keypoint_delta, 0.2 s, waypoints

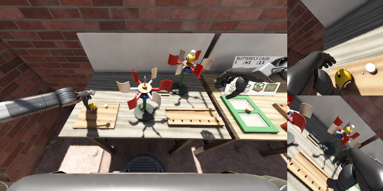R 336 296 274, 0 100 -1, -16 1 99, 46, tips 15 16 124, 20 77 125, 4 77 125, -13 78 122, -28 80 109. L -372 537 382, 0 100 0, 33 0 -95, 78, tips 15 0 124, 21 -93 125, 4 -93 125, -12 -93 122, -28 -95 107. Base. Head 0 50. Camera 617, 0 77 64, 100 0 0

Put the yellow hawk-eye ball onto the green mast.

R500500500499500504500500495t500499500i500500500m500499500r500500500l499499500 L501520499494500511502499489t500493500i500505500m500505500r500504500l500504502 B500500500
